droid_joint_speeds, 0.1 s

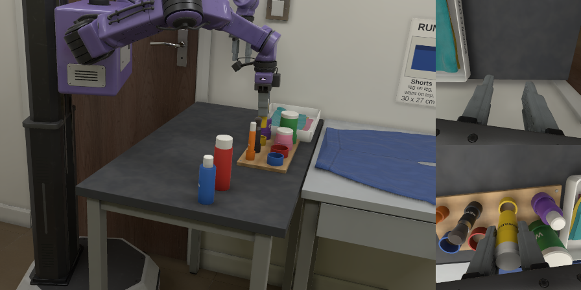R joints 119 25 53 86 -41 -81 85, 567 -130 120, 7 -2 -100, 23 97 0, 27. L joints 154 17 13 97 -3 -73 99, 517 244 212, 0 0 -100, -88 47 0, 40. Torso joints 697. Base. Camera 368 -1539 517, 5 94 -34, 100 -2 7

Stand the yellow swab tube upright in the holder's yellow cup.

[-0.07, -0.01, -0.04, -0.01, -0.07, 0.10, -0.03, 0.74, 0.01, 0.00, 0.00, 0.01, 0.00, 0.00, 0.00, 0.57, 0.000, 0.000, 0.000, 0.00]
